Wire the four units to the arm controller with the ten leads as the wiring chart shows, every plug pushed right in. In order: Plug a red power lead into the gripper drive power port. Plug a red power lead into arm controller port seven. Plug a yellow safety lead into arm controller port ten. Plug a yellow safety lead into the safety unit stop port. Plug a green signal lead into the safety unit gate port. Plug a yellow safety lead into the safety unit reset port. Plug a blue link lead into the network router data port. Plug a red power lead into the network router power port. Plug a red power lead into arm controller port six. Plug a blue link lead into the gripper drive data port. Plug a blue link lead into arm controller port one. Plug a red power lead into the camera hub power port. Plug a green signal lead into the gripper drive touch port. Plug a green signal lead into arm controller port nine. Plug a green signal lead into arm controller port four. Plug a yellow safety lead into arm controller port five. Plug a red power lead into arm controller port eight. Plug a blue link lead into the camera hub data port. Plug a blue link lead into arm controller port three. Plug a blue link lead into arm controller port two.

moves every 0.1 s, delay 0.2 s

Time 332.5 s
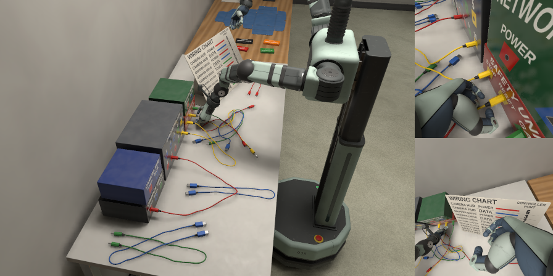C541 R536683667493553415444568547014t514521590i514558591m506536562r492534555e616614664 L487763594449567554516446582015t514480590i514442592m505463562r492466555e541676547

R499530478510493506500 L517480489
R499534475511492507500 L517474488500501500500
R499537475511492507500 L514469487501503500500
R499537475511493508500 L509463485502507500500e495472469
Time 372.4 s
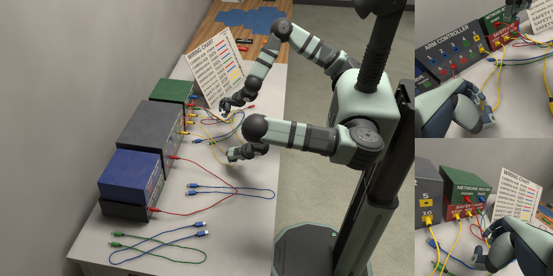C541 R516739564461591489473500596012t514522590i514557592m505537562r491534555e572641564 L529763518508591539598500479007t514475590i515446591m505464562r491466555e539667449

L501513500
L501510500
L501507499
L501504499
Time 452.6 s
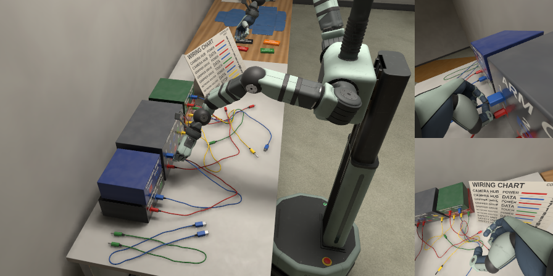C541 R541683635493552415444568547015t514520591i514559591m505536562r492534556e615613628 L467746501449585512513494599000t513468589i516457591m506462553r492464547e541660506

Lt501509502i498487500m500501507r500501504
Lt501512503i498486501m500501505r500502506
L501499498t500512502i498488501r500501504
Lt500505499i499495500m500500504r500501503
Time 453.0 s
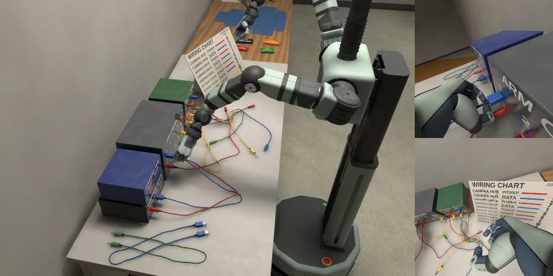C541 R541683635493552415444568547015t514520591i514559591m505536562r492534556e615613628 L467746502449585512514494599004t514473590i515449591m506464558r492465551e541659505

Lt500501499i500499500
L502499499r500500501
L504495498
L508491497
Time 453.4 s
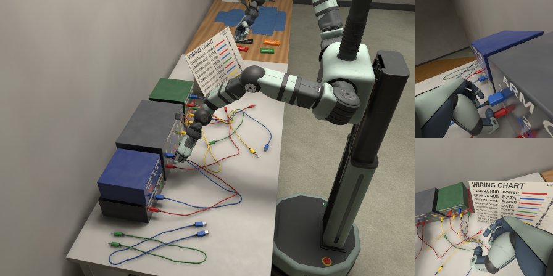C541 R541683635493552415444568547015t514520591i514559591m505536562r492534556e615613628 L467746501449585512514494599015t514480591i514441592m506464562r492467555e541659505

L513484496
L517479496
L519479498500503500500
L520482502500506500500
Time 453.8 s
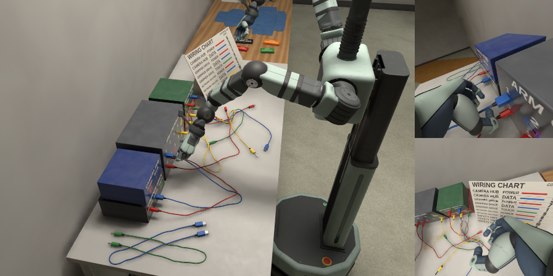C541 R541683635493552415444568547015t514520591i514559591m505536562r492534556e615613628 L471740500449585512514494599015t514480591i514441592m506464563r492466555e542654504

L519487510500509500500
L518493518500513501500
L520497525500516501500
L523498530500517501500
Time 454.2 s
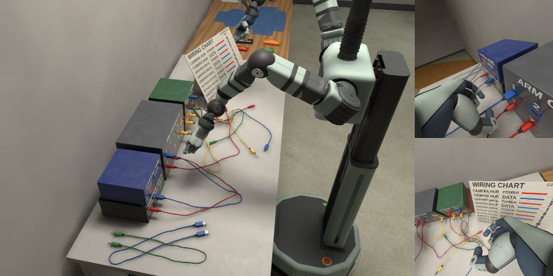C541 R541683635493552415444568547015t514520591i514559591m505536562r492534556e615613628 L481734505450585519528495596015t514480591i514441592m506464563r492466555e547641501

L525498534499516501500
L527498536500515501500
L528499537500515500500
L528500538500515500500
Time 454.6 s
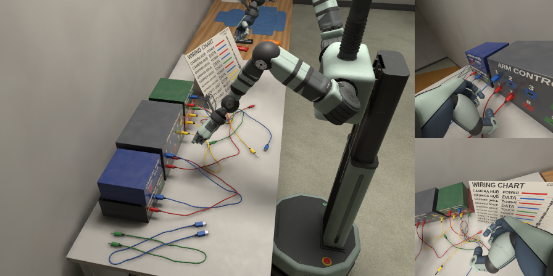C541 R541683635493552415444568547015t514520591i514559591m505536562r492534556e615613628 L490733519454584529548496588015t514480591i514441592m506464563r492466555e550637504

L527500538500513501500
L527500537501513501500
L527501537501513501500e506503515
L528502537500513501500e502508512
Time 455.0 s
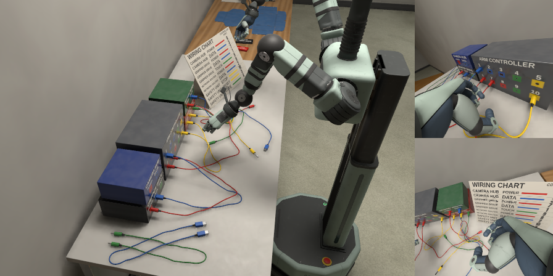C541 R541683635493552415444568547015t514520591i514559591m505536562r492534556e615613628 L502733536461584538566497575015t514480591i514441592m506464563r492466555e554635513

L528503537500513500500e496513507
L528504538500513500500e492517505
L527505538501513501500e493520508
L527506538501514501500e497519512
